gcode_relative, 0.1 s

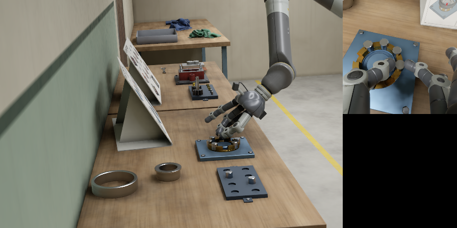R 581 161 51, 71 27 -65, 38 -93 3, 15, tips 0 -20 175, 30 94 176, 0 18 178, -30 94 177. Base. Camera 433 1893 612, 18 -95 -27, -98 -17 -6

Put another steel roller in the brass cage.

G91 G1 X0.1 Y0.0 Z-1.5 A0.0 B0.0 C0.0 S0.4
M100 (thumb) 0.0 -3.0 1.1
M100 (middle) 0.0 5.0 2.0
